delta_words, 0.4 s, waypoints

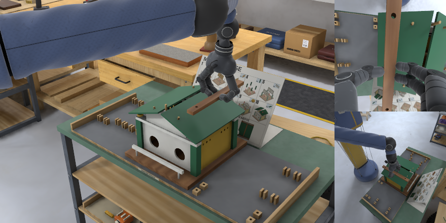R 156 673 1311, -9 99 10, -73 -13 67, 23, tips 0 -25 158, 15 21 160, -15 21 160. Base. Camera 968, -1 49 87, 100 3 0

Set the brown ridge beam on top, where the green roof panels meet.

R left 80 up 10 away 60 tipnear 1 tipleft 1 close 14t500507497i500495498m500495498 B501500500
